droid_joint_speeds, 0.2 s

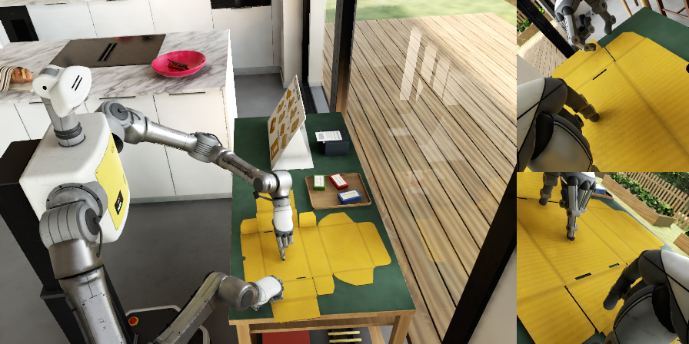R joints 9 41 -36 118 30 -54 22, 527 -179 839, 2 18 -98, 86 50 11, 24, tips 15 23 122, 17 79 124, 6 47 80, -11 44 71. L joints 43 31 -52 89 76 -62 -41, 603 45 834, 1 -1 -100, 0 100 -1, 76, tips 8 13 132, 16 -111 134, 7 -47 81, -11 -44 71. Torso joints 808. Base. Camera 469 -966 1967, 5 79 -61, 99 -11 -5

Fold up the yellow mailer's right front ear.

[-0.02, -0.10, -0.06, -0.14, -0.08, 0.10, -0.04, 0.78, 0.000, 0.000, 0.000, 0.000, 0.000, 0.000, 0.000, 0.000, 0.000, 0.000, 0.000, 0.000, 0.00, 0.00, 0.00, 0.00, 0.00, 0.00, 0.00, 0.42, -0.001, -0.005, 0.003, 0.005, 0.017, 0.005, 0.000, 0.000, 0.000, 0.000, 0.000, 0.000, 0.000, 0.000, 0.000, 0.00]
